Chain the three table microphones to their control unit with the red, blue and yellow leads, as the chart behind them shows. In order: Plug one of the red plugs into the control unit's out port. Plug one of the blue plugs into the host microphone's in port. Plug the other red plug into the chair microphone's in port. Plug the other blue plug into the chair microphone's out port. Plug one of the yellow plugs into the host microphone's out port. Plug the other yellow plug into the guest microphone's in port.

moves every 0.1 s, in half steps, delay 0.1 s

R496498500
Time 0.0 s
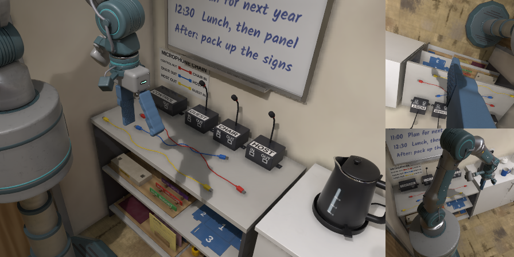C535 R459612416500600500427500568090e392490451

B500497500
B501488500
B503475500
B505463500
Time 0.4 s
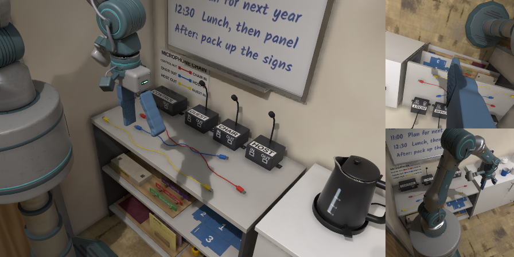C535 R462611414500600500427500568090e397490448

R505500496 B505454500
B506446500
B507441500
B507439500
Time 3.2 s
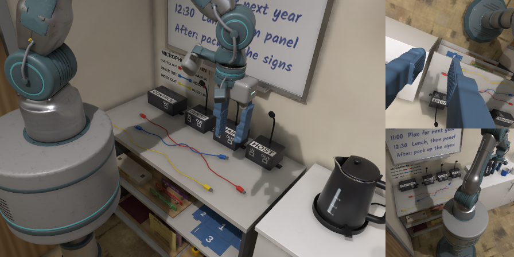C535 R517613415497600500419498558032e445490427

R507500631505472503500
R503500630505472503500
R497502632507472504500
R493504631506472506500
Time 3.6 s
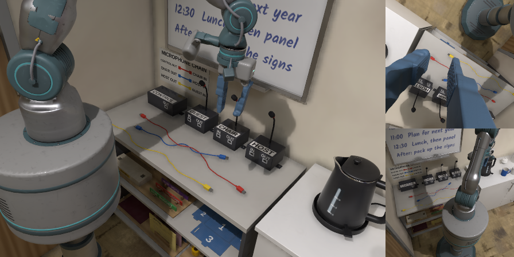C535 R519613443494600502409494540032e448491436

R486504632504472505500
R481502631504472505500
R475502630504472505500
R472504628504472505500
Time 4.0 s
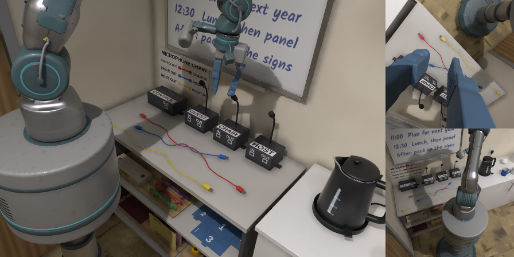C535 R516615471490599501403490521032e451493448

R467504627503472507500
R461504626503472507500
R457504626503472507500
R452504623503472507500
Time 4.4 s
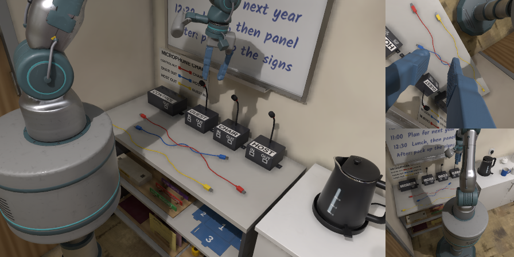C535 R509616498485599499401485500032e452497460

R448506621501472505500
R444506620501472505500
R440506618501472505500
R437504616501472505500
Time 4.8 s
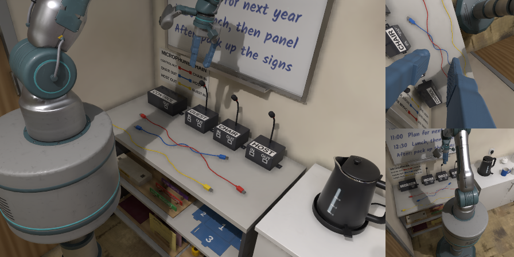C535 R498617524482598495404481480032e451502474

R432504613501472505500
R429506609501472505500
R426508607500472507500
R425508604500472507500
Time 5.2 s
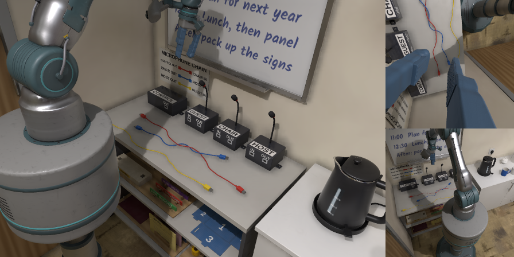C535 R484619548479597490411477461032e447509489

R422506602499472506500
R417506599500472504500
R413506597500474504500
R411506593500476504500
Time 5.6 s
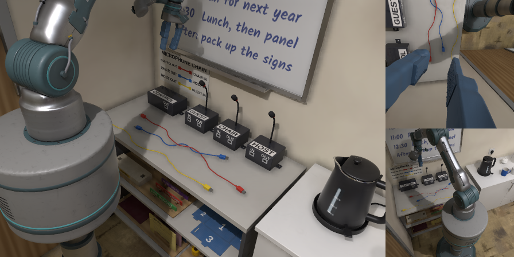C535 R467621570479596484422473444032e441519503

R409508592500480504500
R407508588500486504500
R416506578501492503500
R429504563502494501500
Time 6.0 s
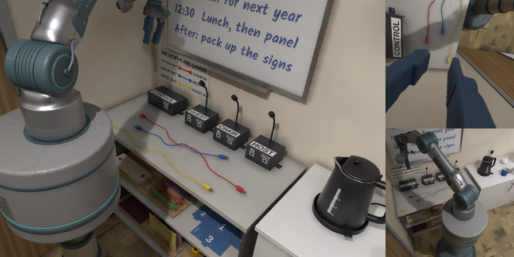C535 R448623590479596480429471436032e433532517

R453502539
R471500520
R487498506
hold
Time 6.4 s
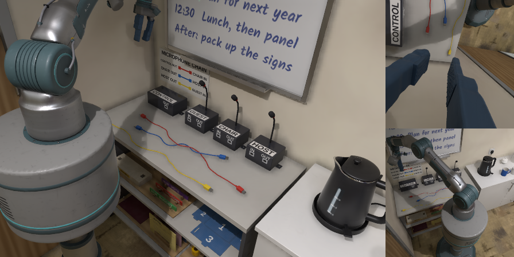C535 R441623596479596480430471434032e429537521

hold
hold
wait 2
R501494494
hold
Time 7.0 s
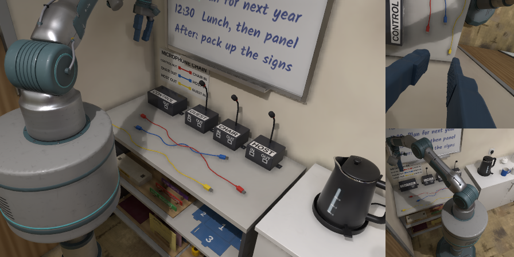C535 R441623596479596480430471434032e429537520

hold
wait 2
R500500496
R500504496e501518505
R500512496e501528505
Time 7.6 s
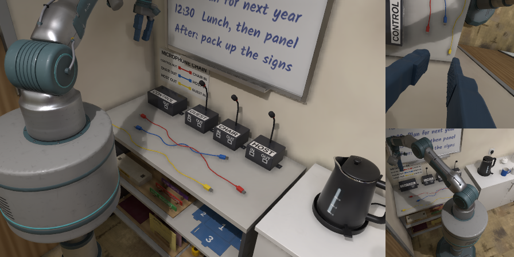C535 R441624596479596480430471434032e429537520

R500520496e501536505
R500526496e501540505
R500532496e501546505
R499538495e501552505
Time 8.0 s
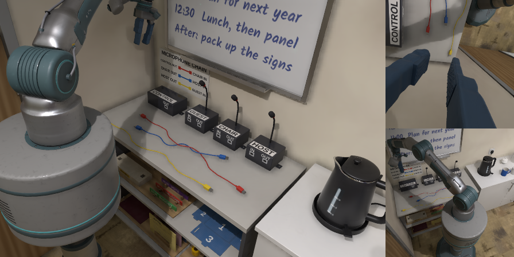C535 R441629596479596480430471434032e429544520

R498544496e501556505
R499550497e503558507
R500552496e503558507
R500546496e503556507
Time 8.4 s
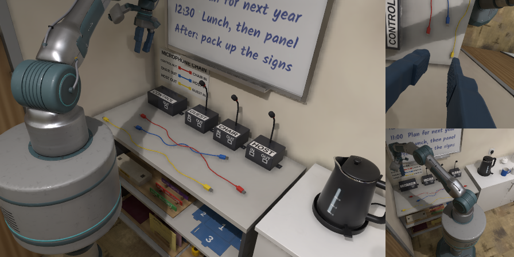C535 R441641596479596480430471434032e429554521

R500540496e501554505
R500538496e502554504
R500542496e501556505
R499544497e501556505
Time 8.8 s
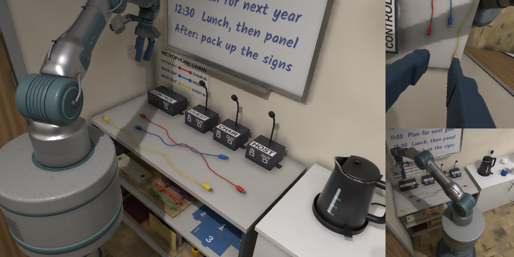C535 R441651596479596480430471434032e429564521

R499540497e501554505
R500538496e502552504
R500540496e502554504
R500544496e501556505
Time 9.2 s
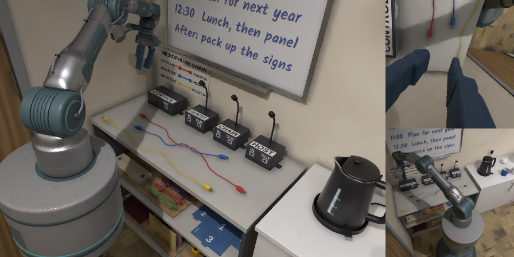C535 R441659596479596480430471434032e429573521

R499542497e501556505
R499542497e501554505
R499538497e501552505
R500538496e502550504
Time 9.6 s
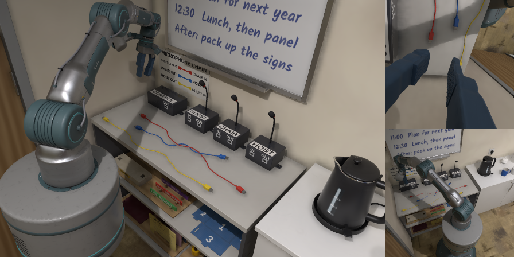C535 R441669596479596480430471434032e429583521

R500540496e502552504
R500540496e502552504
R499540497e501554505
R499540497e501554505
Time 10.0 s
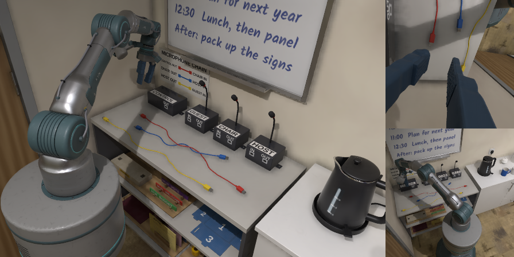C535 R441678596479596480430471434032e429592521

R499542497e501554505
R500538496e502552504
R500540496e502552504
R500542496e502554504
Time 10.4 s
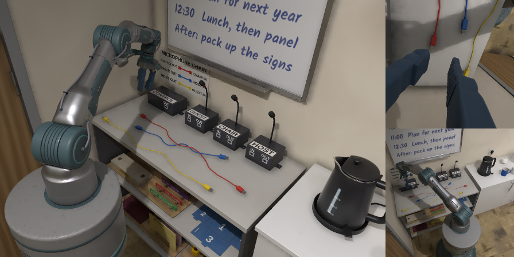C535 R441687596479596480430471434032e429601521

R499542497e501556505
R499542497e501554505
R499540497e501552505
R499538497e502550504
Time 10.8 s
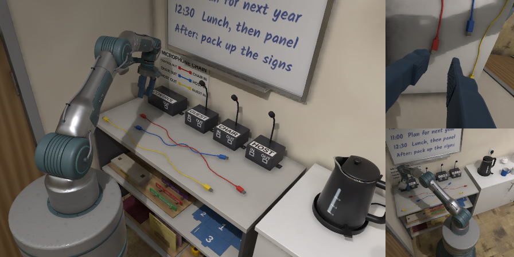C535 R441697596479596480430471434032e429611521

R499538497e502552504
R500540496e502554504
R500540496e502554504
R501536498e502552504
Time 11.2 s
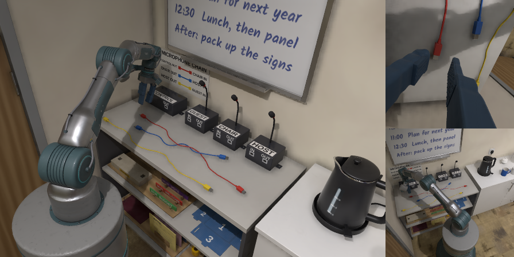C535 R441706596479596480430471434032e429620521

R501530498e502548504
R499522497e501538503
R500514496e501526503
R499506497e502518504
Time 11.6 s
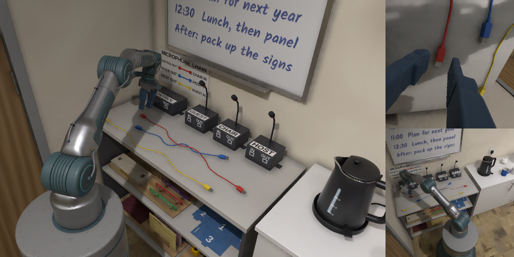C535 R441713596479596480430471434032e429627520

hold
R499500497
hold
hold
R504508493500500500491
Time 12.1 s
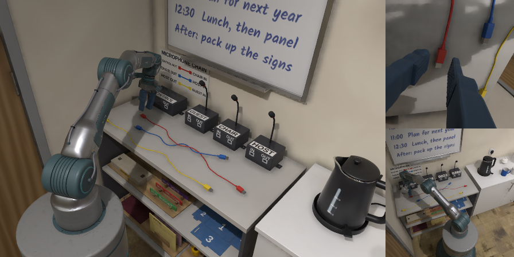C535 R441713596479596480430471434032e429627520

R506520490
R503532488
R496536488
R495534490
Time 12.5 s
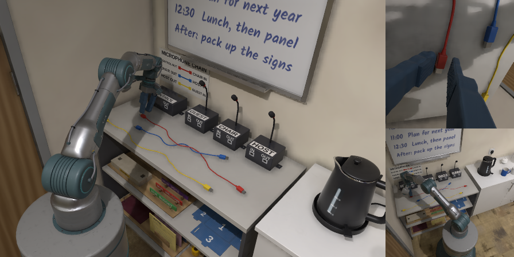C535 R441719594479596480430471435023e430628521

R495526492
R497518493
R498510496
hold
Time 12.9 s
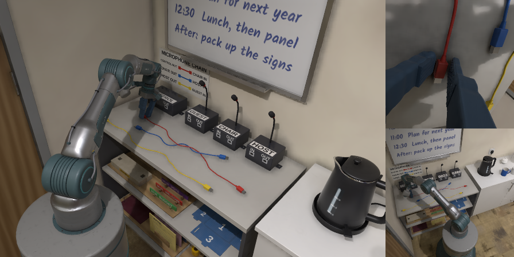C535 R441724594479596480430471434023e430629521

hold
hold
R498504496499500502477
hold
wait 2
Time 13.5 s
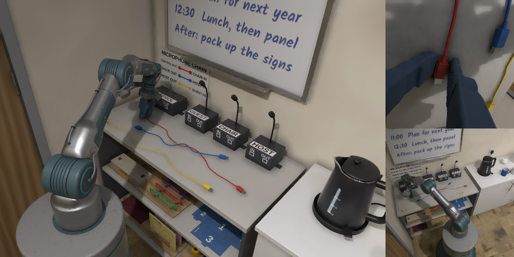C535 R441724594479596480430471434016e430629521

hold
hold
R500494496
R503480495
R507464497500512500500
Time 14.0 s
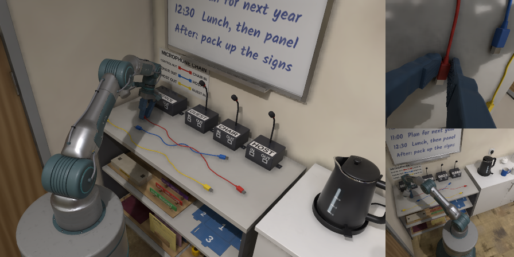C535 R440724593478596480431470434015e430628521

R505454499500532500500
R505454499500548500500
R507460497499558502500
R512466496501562503500
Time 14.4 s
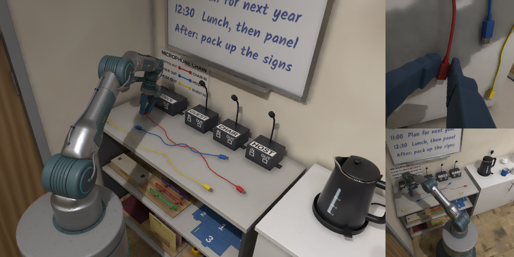C535 R442715593474596486416470455015e432622516

R519472495501564503500
R524480496502564501500
R529492494500564500500
R530500497500564500500
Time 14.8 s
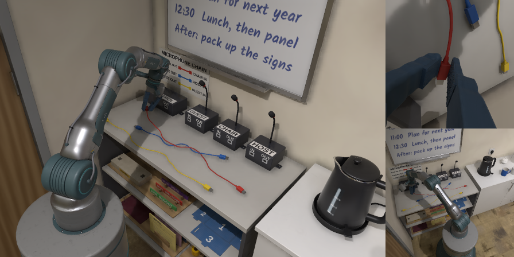C535 R446711593469595499405469499015e435614510

R531506503502564501500
R530508509502562501500
R528510512502562501500
R529510518501558498500
